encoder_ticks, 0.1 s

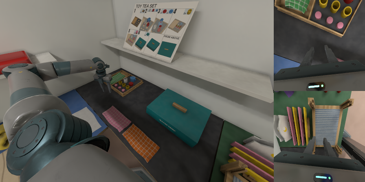R joints 109 79 -96 135 -78 95 -22, 393 -389 982, 0 3 -100, -98 21 1, 36. L joints 108 93 -117 107 -96 80 41, 429 624 844, 5 3 -100, 44 -90 -1, 48. Torso joints 648. Base. Head 38 42. Camera 119 52 1380, 58 46 -67, 62 -79 0
3286,2950,959,3579,1165,3133,1798,36,3279,3104,721,3268,956,2955,2518,48,648,0,0,2048,2480,2527

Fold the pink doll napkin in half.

3292,2949,957,3578,1169,3135,1798,36,3311,3140,687,3371,940,2976,2474,48,645,0,0,2048,2479,2527
